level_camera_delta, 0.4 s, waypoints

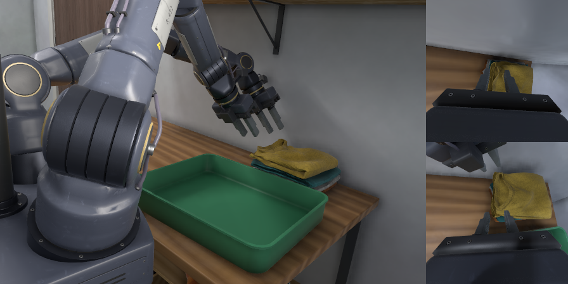R 125 252 927, 56 77 31, 70 -24 -67, 32. L 220 262 1038, 58 81 -9, 62 -51 -59, 32. Base. Camera 392, 3 30 95, 100 -8 0

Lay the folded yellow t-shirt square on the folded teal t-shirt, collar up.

R512495488506501513503 L513504492506499504503 B500500500
